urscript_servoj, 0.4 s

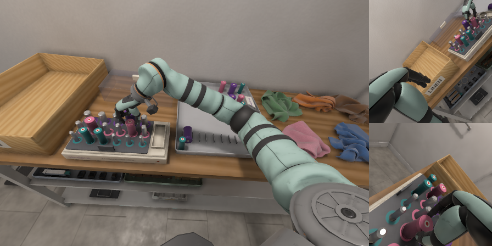R joints 70 42 -40 97 -132 88 150, 550 -52 918, 0 0 -100, 45 89 0, 19, tips 12 17 104, 12 59 105, 5 38 53. L joints -24 102 57 99 142 -87 11, 439 432 1094, 0 0 -100, -87 50 0, 81, tips 13 10 103, 18 -89 104, 3 -90 105. Torso joints 182. Base. Head -27 37. Camera 177 -38 1298, 57 -36 -73, -44 -89 9
servoj([1.2223, 0.7288, -0.6981, 1.6955, -2.3012, 1.5293, 2.6153]) # right
rq_move(196) # right
set_thumb([0.012, 0.017, 0.104]) # right
set_index([0.012, 0.059, 0.105]) # right
set_middle([0.005, 0.038, 0.053]) # right
servoj([-0.4105, 1.7778, 1.0030, 1.7291, 2.4704, -1.5247, 0.1884]) # left
rq_move(0) # left
set_thumb([0.013, 0.010, 0.103]) # left
set_index([0.018, -0.089, 0.104]) # left
set_middle([0.003, -0.090, 0.105]) # left
set_torso([0.182])
set_base([0.000, 0.000, 0.0000])
set_head([-0.4718, 0.6419])

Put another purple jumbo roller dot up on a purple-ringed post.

servoj([1.2442, 0.8266, -0.6419, 1.7317, -2.2393, 1.5927, 2.5930]) # right
rq_move(167) # right
set_thumb([0.012, 0.012, 0.104]) # right
set_index([0.012, 0.067, 0.105]) # right
set_middle([0.005, 0.038, 0.058]) # right
servoj([-0.4102, 1.7780, 1.0043, 1.7313, 2.4695, -1.5252, 0.1914]) # left
set_base([0.000, 0.000, 0.0001])
